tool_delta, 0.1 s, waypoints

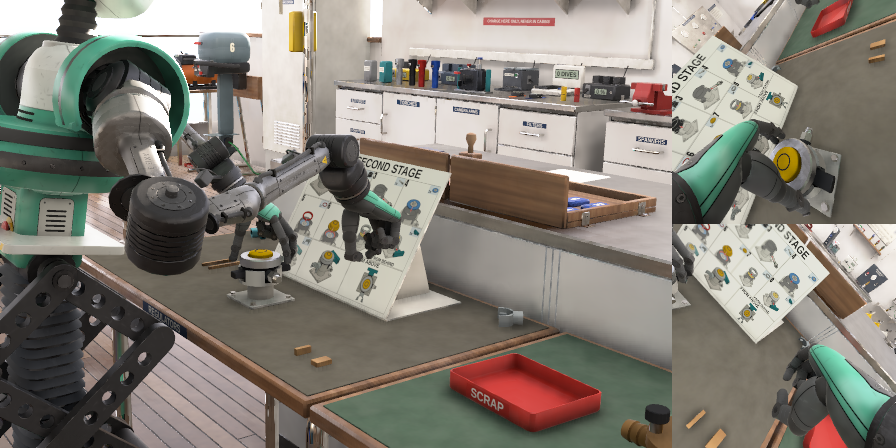R 51 388 1377, 0 100 -2, 65 2 76, 5, tips 17 32 106, 18 62 108, 7 43 74, -10 40 66, -21 39 59. L -143 456 1662, 1 100 1, -99 1 14, 94, tips 18 9 124, 23 -101 125, 6 -100 125, -9 -39 62, -22 -40 55. Base. Camera 545, 0 23 97, 100 -1 0

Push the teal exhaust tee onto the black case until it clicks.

R500500500t500500500i500500500m500500500r500500499l500500500 L501500491499500499499t497498500i501500500m501499500r500500502l500500502 B500500500
